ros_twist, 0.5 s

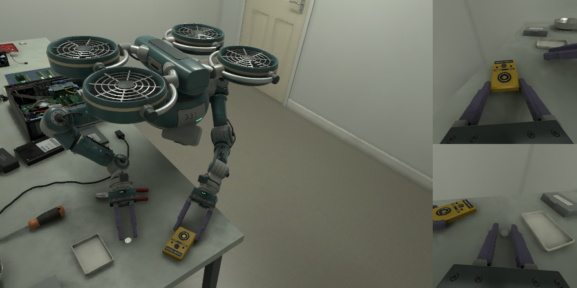R 357 -383 22, 85 -31 -44, -34 -94 0, 28. L 444 -230 15, 39 -80 -45, -90 -44 1, 63. Camera 934 -622 818, -58 56 -59, 63 77 10

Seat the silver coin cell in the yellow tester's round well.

right_twist: {linear: {x: 0.002, y: -0.001, z: -0.016}, angular: {x: 0.00, y: 0.00, z: 0.00}}
right_gripper: {position: 0.023}
left_twist: {linear: {x: 0.000, y: 0.000, z: 0.000}, angular: {x: 0.00, y: 0.00, z: 0.00}}
left_gripper: {position: 0.054}
